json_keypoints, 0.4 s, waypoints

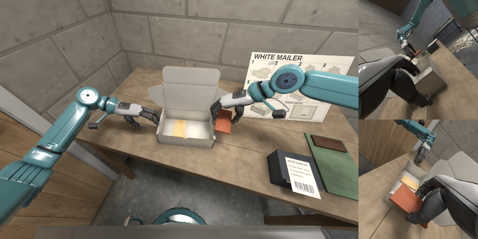R 469 -172 134, 1 3 -100, 31 95 3, 51, tips 15 10 124, 21 75 125, 4 76 125. L 474 130 90, -1 -47 -88, 2 88 -47, 72, tips 15 -3 125, 21 -90 126, 4 -90 126. Base. Head 0 52. Camera 158 0 520, 62 0 -78, 0 -100 0
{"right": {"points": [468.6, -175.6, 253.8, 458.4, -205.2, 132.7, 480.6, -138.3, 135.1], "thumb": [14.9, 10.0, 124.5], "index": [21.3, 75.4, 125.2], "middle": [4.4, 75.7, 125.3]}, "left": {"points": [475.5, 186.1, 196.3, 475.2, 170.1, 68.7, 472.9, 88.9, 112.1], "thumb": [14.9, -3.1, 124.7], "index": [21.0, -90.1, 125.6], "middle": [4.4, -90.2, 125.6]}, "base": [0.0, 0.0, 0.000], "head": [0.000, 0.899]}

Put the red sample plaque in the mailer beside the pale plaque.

{"right": {"points": [489.3, -101.2, 218.5, 486.4, -124.4, 97.6, 493.2, -69.0, 99.7], "thumb": [15.6, 31.0, 122.3], "index": [20.8, 63.7, 123.1], "middle": [3.7, 69.0, 123.9]}, "left": {"points": [475.6, 186.4, 196.4, 475.3, 170.2, 68.9, 473.0, 89.3, 112.3], "thumb": [14.9, -3.7, 124.7], "index": [21.0, -89.8, 125.6], "middle": [4.5, -89.9, 125.6]}, "base": [-0.1, 0.1, 0.000], "head": [0.002, 0.898]}
